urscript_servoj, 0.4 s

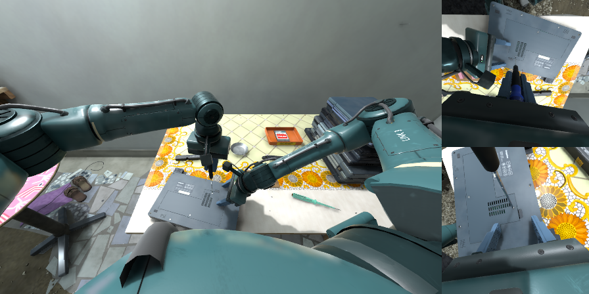R joints 81 54 -127 124 26 -31 49, 365 -130 39, 34 46 -82, 82 -57 1, 66. L joints 91 -2 -95 85 91 -86 -125, 393 -99 190, 0 0 -100, 54 84 0, 17. Torso joints 382. Base. Head -20 45. Camera 105 -28 573, 67 -24 -71, -34 -94 0
servoj([1.4150, 0.9474, -2.2105, 2.1679, 0.4574, -0.5341, 0.8521]) # right
rq_move(103) # right
servoj([1.5879, -0.0344, -1.6508, 1.4914, 1.5934, -1.4959, -2.1899]) # left
rq_move(217) # left
set_torso([0.382])
set_base([0.000, 0.000, 0.0000])
set_head([-0.3506, 0.7842])

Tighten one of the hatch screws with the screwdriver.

servoj([1.4049, 0.9428, -2.2070, 2.1635, 0.4468, -0.5412, 0.8572]) # right
servoj([1.5884, -0.0222, -1.6506, 1.5046, 1.5900, -1.4964, -1.2068]) # left
rq_move(255) # left
set_base([0.000, 0.000, 0.0001])
